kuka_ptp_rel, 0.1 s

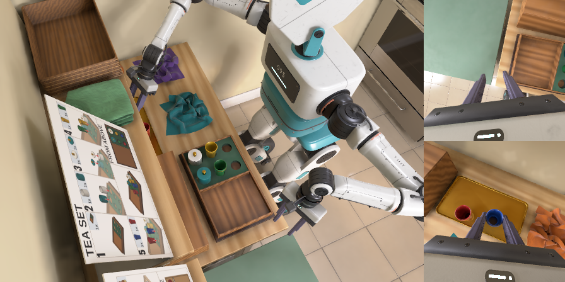R joints 103 48 -120 91 -100 43 -145, 628 -260 95, 50 13 -85, 26 -96 0, 46. L joints 94 103 -85 139 -96 88 -125, 315 412 159, 24 9 -97, 34 -94 0, 50. Torso joints 288. Base. Camera 674 583 1230, -22 -44 -87, -92 40 3

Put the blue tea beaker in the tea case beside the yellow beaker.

R: PTP_REL {A1 1.39, A2 2.19, A3 -0.12, A4 3.75, A5 -1.41, A6 1.29, A7 1.69}
R: GRIP(40.3)
